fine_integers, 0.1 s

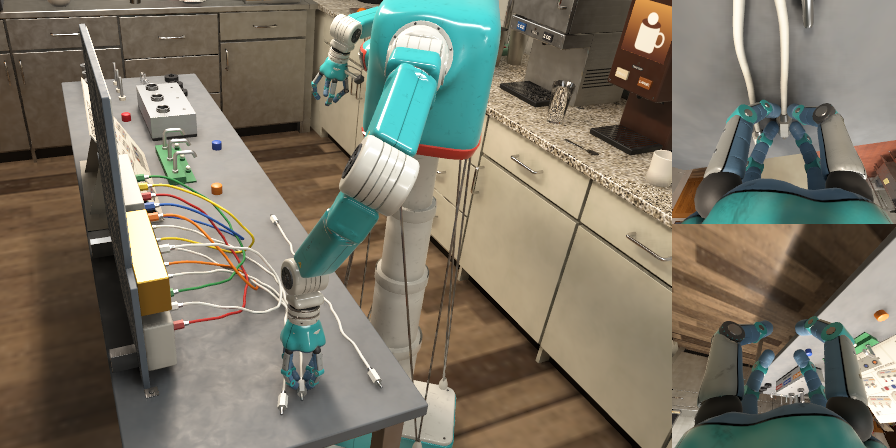R 305 -332 244, 22 -10 -97, 92 35 17, 38, tips 0 -25 123, 26 0 123, 0 26 123, -26 0 123. L 141 564 15, -7 23 -97, -50 -85 -17, 18, tips 0 14 123, 14 0 123, 0 -17 124, -18 0 124. Base. Camera -42 1386 881, 14 -84 -52, -98 -21 6
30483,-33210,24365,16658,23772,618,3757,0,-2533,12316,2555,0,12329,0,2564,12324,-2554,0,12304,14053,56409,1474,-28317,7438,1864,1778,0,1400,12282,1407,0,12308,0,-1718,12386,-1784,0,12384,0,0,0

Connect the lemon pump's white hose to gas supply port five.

30500,-33136,24397,16656,23770,605,3735,0,-2579,12332,2585,0,12342,0,2604,12360,-2543,0,12309,13940,56569,1168,-28287,7413,1910,1523,0,1500,12282,1307,0,12308,0,-1418,12287,-1484,0,12284,-30,2,4
